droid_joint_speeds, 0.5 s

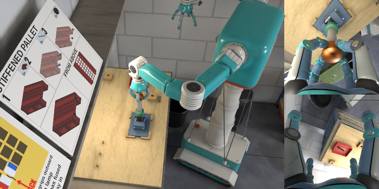R joints 94 34 -62 100 100 -100 -3, 391 -47 360, 0 0 -100, 0 100 0, 126, tips 0 -73 123, 72 0 123, 0 72 123, -72 0 123. L joints 26 95 -26 103 -84 87 -52, 372 528 259, 0 0 -100, 35 -94 0, 25, tips 0 18 123, 17 0 122, 0 -21 123, -21 0 123. Torso joints 531. Base. Camera -129 1389 1388, 33 -58 -74, -87 -49 0

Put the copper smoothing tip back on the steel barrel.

[0.00, -0.01, 0.00, -0.01, 0.00, 0.00, -0.01, 0.00, 0.000, 0.000, 0.000, 0.000, 0.000, 0.000, 0.000, 0.000, 0.000, 0.000, 0.000, 0.000, -0.02, -0.07, -0.05, -0.02, -0.08, -0.05, 0.00, 0.92, 0.000, 0.000, 0.000, 0.002, 0.000, 0.001, -0.002, 0.000, 0.000, 0.000, 0.000, -0.002, 0.000, 0.000, 0.000, 0.000]
